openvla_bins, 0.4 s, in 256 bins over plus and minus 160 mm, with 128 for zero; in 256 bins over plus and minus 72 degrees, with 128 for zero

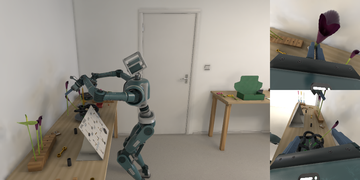R -509 -40 1976, -13 59 -80, -93 -35 -10, 110. L -610 34 1594, -76 64 -7, -21 -14 97, 6. Base. Camera 837, 0 -96 -28

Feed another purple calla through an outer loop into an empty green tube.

128 128 128 128 128 128 255 128 128 128 128 128 128 17 76 103 107
